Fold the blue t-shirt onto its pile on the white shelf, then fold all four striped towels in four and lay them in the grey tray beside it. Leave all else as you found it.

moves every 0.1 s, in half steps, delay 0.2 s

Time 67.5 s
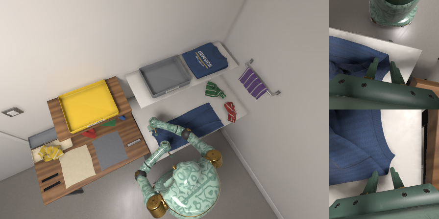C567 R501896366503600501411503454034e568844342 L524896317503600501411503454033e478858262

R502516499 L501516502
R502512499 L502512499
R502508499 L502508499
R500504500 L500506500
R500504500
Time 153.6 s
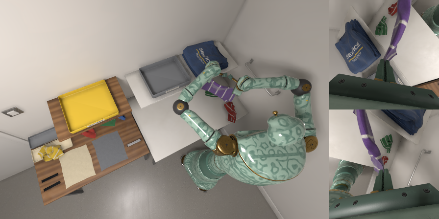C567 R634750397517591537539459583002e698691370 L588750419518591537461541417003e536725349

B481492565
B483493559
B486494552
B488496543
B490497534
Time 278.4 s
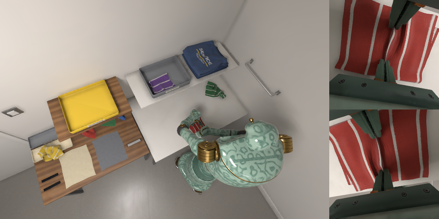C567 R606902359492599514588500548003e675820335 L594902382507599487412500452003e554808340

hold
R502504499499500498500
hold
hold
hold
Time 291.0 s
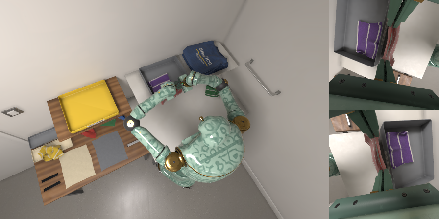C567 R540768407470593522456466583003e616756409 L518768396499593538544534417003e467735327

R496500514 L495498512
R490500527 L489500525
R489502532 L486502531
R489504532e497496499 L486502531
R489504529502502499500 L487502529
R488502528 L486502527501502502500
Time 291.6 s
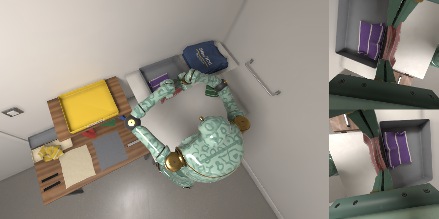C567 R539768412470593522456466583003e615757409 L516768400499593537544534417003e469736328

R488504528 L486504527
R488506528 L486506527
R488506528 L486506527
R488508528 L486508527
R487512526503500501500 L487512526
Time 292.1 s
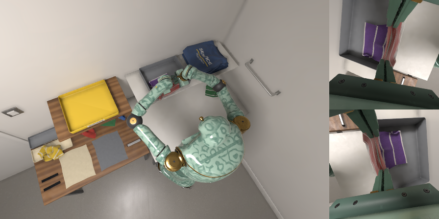C567 R535770420471593522456466583003e612757408 L513770408499593537543534417003e471739332

R489516525 L487514526
R489518525e483524491 L486516524
R487518526 L486520524503500501500
R487520526503500501500 L486522524
R489522525 L486520524
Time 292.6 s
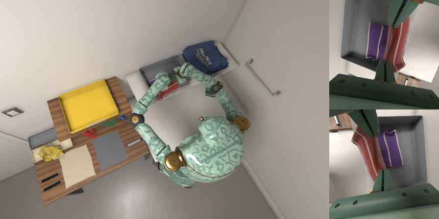C567 R532773427470593523456466583003e608762406 L509773415499593537543534417003e474742335

R491520524 L488520523501498502500
R489518525 L488520523
R488520523503500501500 L486520524504500502500
R488520523504502502500 L486518524
R488518523506502503500 L486516524504500502500
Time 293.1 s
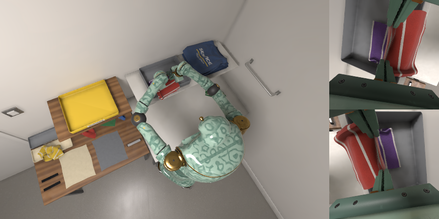C567 R528779434470593523456465583003e604766404 L506779422498592538543535417003e476747337

R488516523 L488516523504500502500
R488518523504500502500 L488518523505500501500
R488518523504498502500 L487518521505498501500
R488518523505500501500 L487518521504498502500
R490518522505500501500 L488518523504500502500
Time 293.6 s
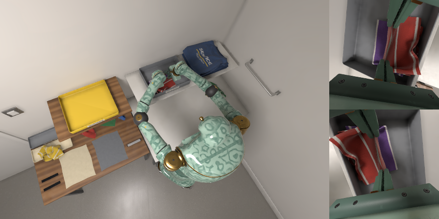C567 R525784440469591526458462582003e602768403 L502784429497591541542539418003e479750339

R490518522504500502500 L488518523504500502500
R489518520504500502500 L489518520505500504500
R487518521505500504500 L489520520506500503500
R488518523506500503500 L489520520
R490518522 L488518523504500502500
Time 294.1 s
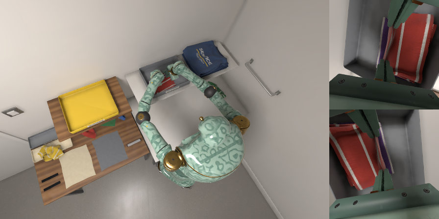C567 R522790447467590529458458581003e599769401 L499790435495590544542542419003e482754342

R490518519504500502500 L489516520504500502500
R495510512 L493510511
hold
hold
hold
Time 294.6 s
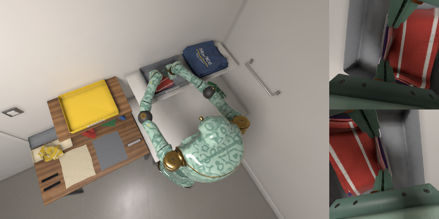C567 R519795452465588532459455579003e598769400 L496795440494588547541545421003e485756344

R499500503 L499500503
R499502505502500499510 L499502505500498500510
R497500506502500499507 L497500506500498500507
R494496506500500500514 L495496507500500500509
R495494507 L495494507
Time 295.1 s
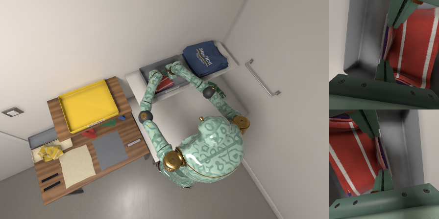C567 R519795453465588532459455579005e597769400 L496795441493588547541545421011e486756344

R495492507500500500514 L496492509500500500515
R497490506 L498490508
R498488504 L499490505
R498486501 L500486500503500501500
R500482500501500502503 L499480498503500501503
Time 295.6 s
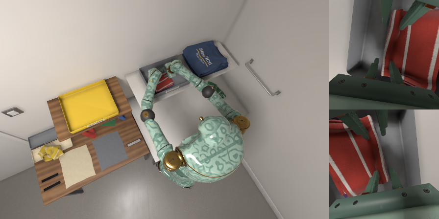C567 R517794455466588532458455579029e595765400 L495794443493588546541545421030e489755346

R501476497 L499476498
R502470499 L502472499
R502466499 L503466498501500502500
R502466496502500499503 L502464496501500502503
R501466495503500501500 L501466495
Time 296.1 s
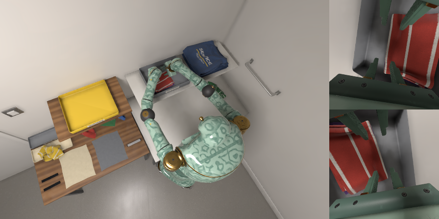C567 R517788455465588533459454579032e594763400 L494788443493588547541546421033e489752346

R503466494 L503468494
R510468489499502498500 L504466486
R517468481498502497500 L507466477497500502500
R523468468497502495500 L512468461494498501500
R530468457497500495503 L518470448496498500503
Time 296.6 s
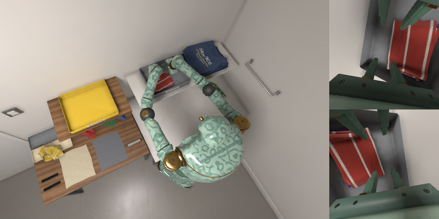C567 R518779454465588534459454579035e594759401 L495779442493587548541546421036e488748345

R536474451497500495500 L520476442496498500500
R536482451497502495500 L520484442493498500500
R537492453 L518490443
R536498454498500497500 L519496445496500500500
R533502453496500498500 L519500445496500500500
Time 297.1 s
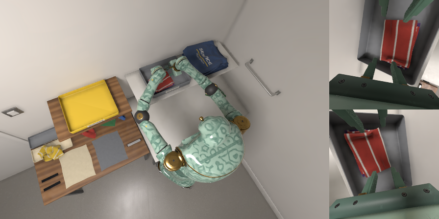C567 R526772443469589532458457580038e600761403 L499772429491589544542543420039e480745340

R535500452496500498500 L520502442
R536500451496500498500 L520500442496500498500
R537502448495500496500 L521500441496500498500
R539502447 L522502439495500499500
R539500447e549472516 L521502437
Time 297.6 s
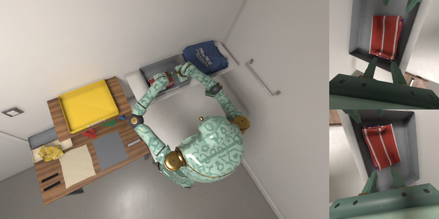C567 R535772431471590531458458581038e610764407 L504772415491590542542541419039e471744333

R540500446496500498500 L521500437
R542500445 L522500434496500500500
R541502444496500498500 L522500434
R539502445495500496500 L521500437495500499500
R525500464 L514502457
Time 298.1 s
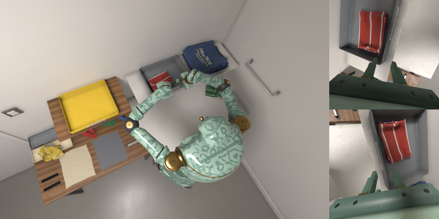C567 R546772417472591530458460581038e622758410 L510772398492591540543539418039e465741326

R509500488
hold
hold
hold
B499496505
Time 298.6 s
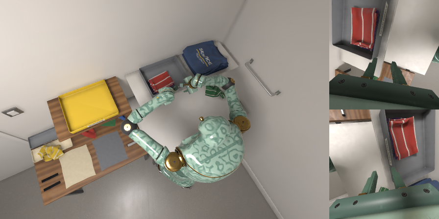C567 R551772410474592528457463582038e627754411 L513772389492592538543537418039e463738322

B497488514
B495479525
B494471534
B493464542
B492459548
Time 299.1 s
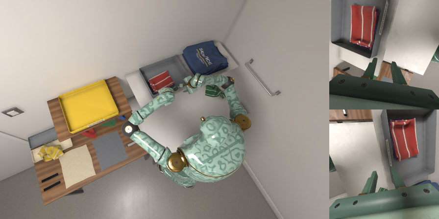C567 R551772409473592527454463580038e627754414 L513772388491592537546537419039e467738318

B492455553
B492454554
B491453555
B491455553
B492459549
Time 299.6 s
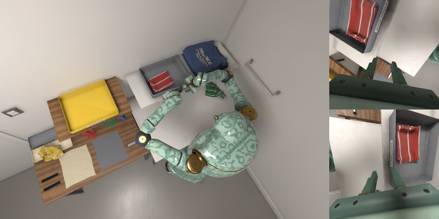C567 R553772409468592522440463571038e627754428 L520772381484592535560537429039e486738305

B493463544
B494470535
B495477527
B497485517
B499494507
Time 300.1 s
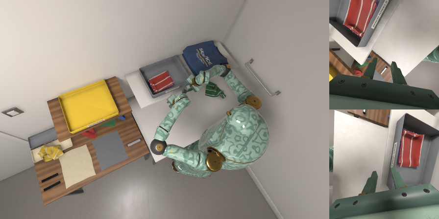C567 R555772409465592516429463559038e624754440 L527772376478592532571537440039e507738295

hold
hold
hold
hold
hold
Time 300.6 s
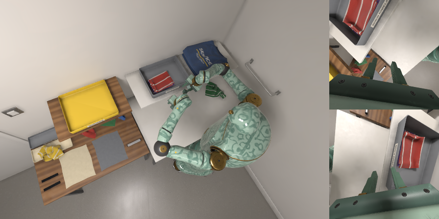C567 R554772409465592514427463557038e623754442 L528772375477592531573537443039e511738293

hold
hold
hold
hold
R519522501497514499500
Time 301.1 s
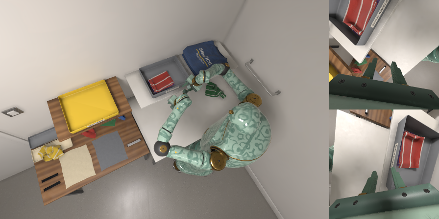C567 R554772409464592514427463557038e623754442 L528772375477592531573537443039e511738293

R538544501495530499500
R547552501494536497500
R545552502494536497500
R543552503495536496500
R544554504495536496500e523512507
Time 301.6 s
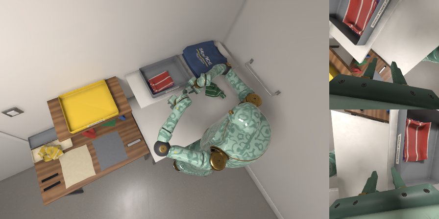C567 R561780410468593518438465570038e628755445 L528772375477592531573537443039e511738293

R544552504494536497500e526518508
R545554506493536495500
R545554506494534497500
R544554509494536497500
R544554509494536497500
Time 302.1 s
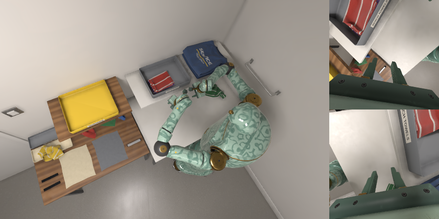C567 R573794411478595522464471589038e635758447 L528772375477592531573537443039e511738293

R544554509494536497500
R545556511494536497500
R544556512494536497500e536530502
R542554513495534496500e539532503
R543556514495534496500
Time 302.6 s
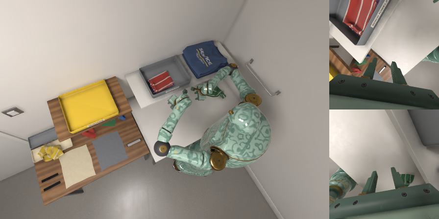C567 R585810413488597522496477597038e645763449 L528772375477592531573537443039e511738293

R542556517494534497500
R542556517494536497500
R543558519495538499500
R542558520497536502500
R543562521495536503500
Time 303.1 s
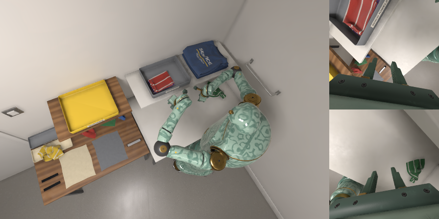C567 R596825418498598519527482594038e656771449 L528772375477592531573537443039e511738293

R544564523495538503500
R546568524495538503500
R545568525498538504500
R546568527498538504500
R546566527495536503497
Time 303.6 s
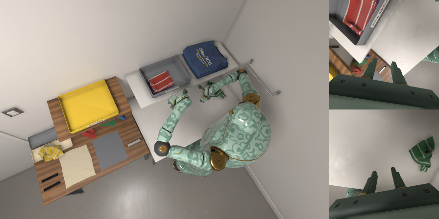C567 R608843424502599515559487580038e671776447 L528772375477592531573537443039e511738293

R546566527495536503497
R544564528498538504500
R541560527498538504500
R542558529495538503500
R539554528495536503500
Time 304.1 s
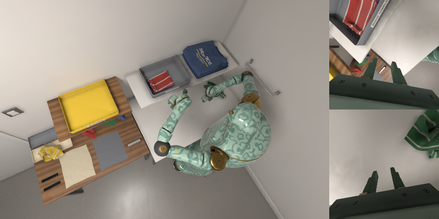C567 R620861431504599511583491555035e682778444 L528772375477592531573537443039e511738293

R538550529496538505500
R534544526498538504500
R531540526497536502500
R528534528497528502500
R525530532498522504500
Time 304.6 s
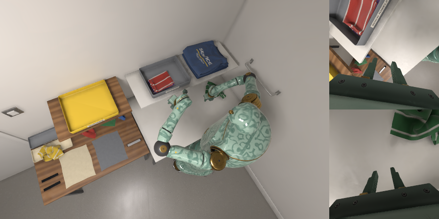C567 R631876439503600505597496522035e687779442 L528772375477592531573537443039e511738293

R521528536499520503500
R517528541499520503500
R514526543498520501500
R511524547498520501500
R506520550499520503500
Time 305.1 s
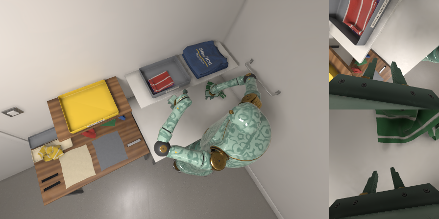C567 R637885448502600502600498499035e688780441 L528772375477592531573537443039e511738293

R505518553499520503500
R503514554499520503500
R502510552499520503500
R501506530498512501500
R502500511
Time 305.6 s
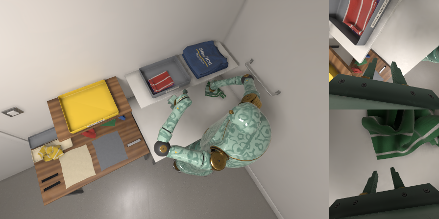C567 R639890462501600500598500480035e685784441 L528772375477592531573537443039e511738293

R500498500
hold
hold
hold
R497506511
R493514520500498496500
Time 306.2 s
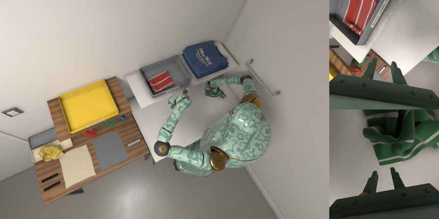C567 R639891466500600500597500475035e683785441 L528772375477592531573537443039e511738293

R493518520
R496518514500498496500
R500520507
R499524503
R499528498
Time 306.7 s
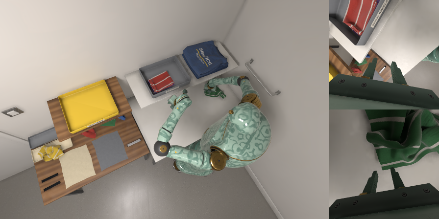C567 R638895470503600499597497476035e678789440 L528772375477592531573537443039e511738293

R500530500
R502524499
R501516497
hold
R502506499500498500496
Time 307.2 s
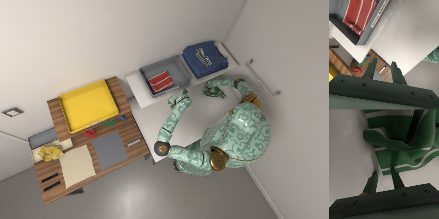C567 R638902470503600499597497476035e673794438 L528772375477592531573537443039e511738293

hold
R503506498500500500495
R505506497
R507506496500500500496
R508506498499500498500
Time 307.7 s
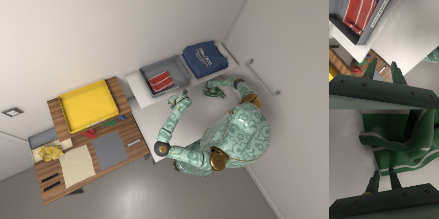C567 R638902470504600499597496477026e673795437 L528772375477592531573537443039e511738293

R508506498499500498494
R508506498499500498500
R507506496499500498495
R507506496
R507506496499500498495
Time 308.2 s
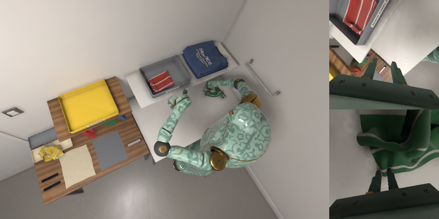C567 R640902470505600499597495476017e673794437 L528772375477592531573537443039e511738293

R510506497
hold
R505506497499500498497
R505506497
R505506497
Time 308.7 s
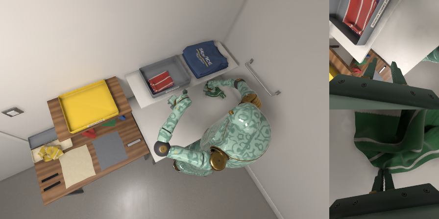C567 R641902470506600499597494476006e674794438 L528772375477592531573537443039e511738293

hold
R505506497500500500497
hold
hold
R503506498499500498504
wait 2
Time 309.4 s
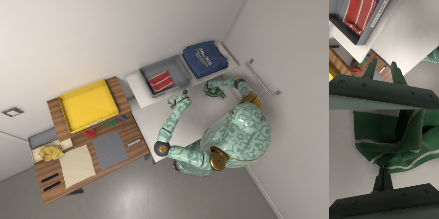C567 R641902470506600499597494476001e674794438 L528772375477592531573537443039e511738293

hold
hold
R504494495500498500500 L501500497
R504482491500496500500 L501502495
R502472487500494500500 L502502492
R500470484 L501502490
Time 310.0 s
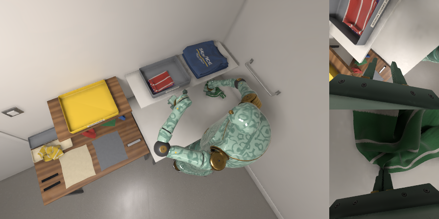C567 R641901469507600499597493477002e674794438 L528772375477592531573537443039e511738293

R499470482500496500500 L500504488
R498470480500494500500e516472512 L499506491
R499472478498486501500 L500506493
R499474470498478501500 L500506493
R497476460498474501500 L503506494504500495500
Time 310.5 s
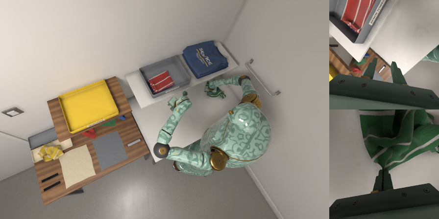C567 R641893465507600500598493483002e680787440 L528773373477592531573537443039e510739291

R495476456499474503500 L503506494508502490503
R493476453499474503500 L503508494509504488500
R490476448501474502500 L503510494509504488500
R489476449501474502500 L505510497509502488500
R488476451498474501500 L505510497509502488500
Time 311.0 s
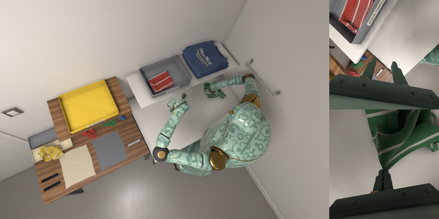C567 R640887454505600500600495507002e686781441 L529775371484592536575535443042e509743287

R485474458498474501500 L504512495507504489500
R479470464498474501500 L504512495507504489500
R476466470500470500500 L504514495509502488500
R475462473501466497500 L504514495509502488500
R473456474501466497500 L504516495509502488500
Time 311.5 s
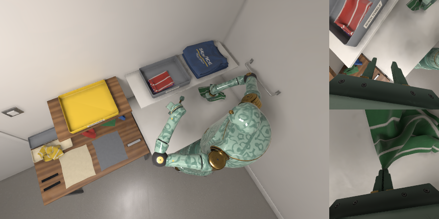C567 R635879442504600501595496531002e688778442 L530779370496590544577531444042e509750281

R470452473500466496500 L504516495509502488500
R469450474500464496500 L504518495508504486500
R468446473500464496500 L504518495508504486503
R465444472501464497500 L504520495509502488500
R463442473501464497500 L504520495509502488500
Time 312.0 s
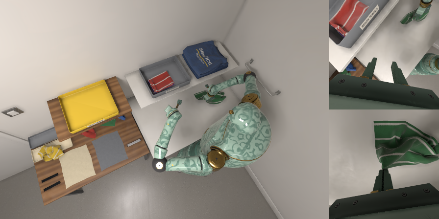C567 R627867435506600503579493560002e686777443 L531783369508586551579526444042e509757274

R463440473500464496500 L507522496509504488500
R464438475500464496500 L505524497509504488500
R464438475500464496500 L505524497509504488500
R464440475500466496500 L504524495509502488500
R463440476500464496500 L504524495509502488500
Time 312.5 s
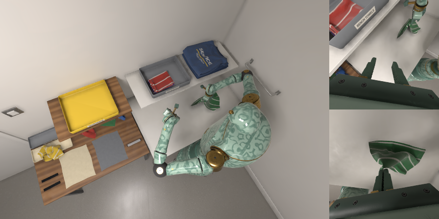C567 R617851428508600506555491583002e679775446 L532790368519580557580522444045e511765268

R464440477500464496500 L504526495509502488500
R465444479501466497500 L504526495509502488500
R466446481501466497500 L504526495507504489500
R464448482501466497500 L504528495509504488500
R465450483501466497500 L502528496509502488503
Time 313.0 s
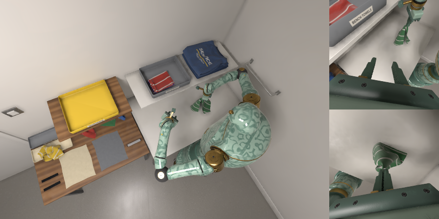C567 R607835422508599509524489596002e668773448 L533797367529572563581517444045e514772261

R467450482502468499500 L503530498509502488500
R468450484500470500500 L505530497509502488500
R468452484500468500500 L505532497509502488500
R468452484502468499500 L504532495509504488500
R465450483502468499500 L502534496509504488500
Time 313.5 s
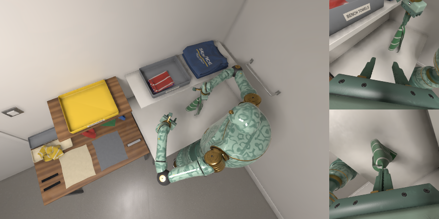C567 R598821417507599512494489599002e656768450 L533805366538563568581513443048e517779257

R466452485502468499500 L503534498507502489500
R468452484502468499500 L505536497507502489500
R469452486503468501500 L505536497509504488500
R469454486503468501500 L502536496509504488500
R468454484500470500500 L502536496509502488500
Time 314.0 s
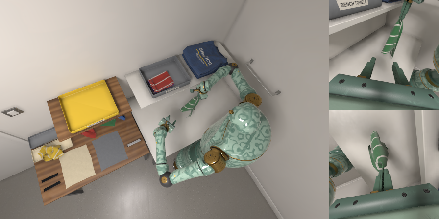C567 R588808413503599515464487592002e644761450 L534815365547553571581508441048e521786254

R467454487500470500500 L503538498509502488500
R468454489502468499500 L503538498509502488500
R467454487502468499500 L503540498509502488500
R467454487502468499500 L502540496507502489503
R468456489503468501500 L502542496507502489500
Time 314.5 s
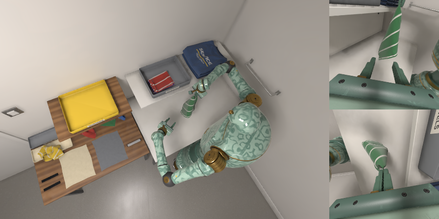C567 R579795409499599516438487577002e634753447 L535826365554540574580503440048e527794255

R472458491501470502500 L503540498507502489500
R483474494500482500500 L502524499505502493500
hold
L500500500500500500500
hold
